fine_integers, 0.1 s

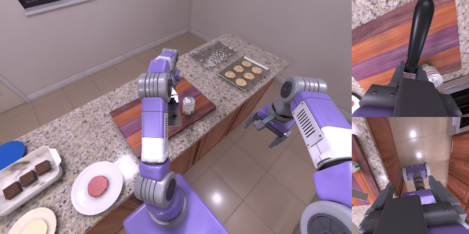R 426 57 344, 0 0 -100, 0 -100 0, 94. L 419 581 195, 6 9 -99, 82 -58 0, 33. Camera 17 55 839, 37 43 -82, 76 -64 0
42570,5729,34389,31414,-12,-7,9400,41903,58063,19541,-27428,-14203,-1418,3287

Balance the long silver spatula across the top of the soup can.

42550,5725,34402,31417,-11,-2,9400,42189,57876,19513,-27447,-14231,-1362,84
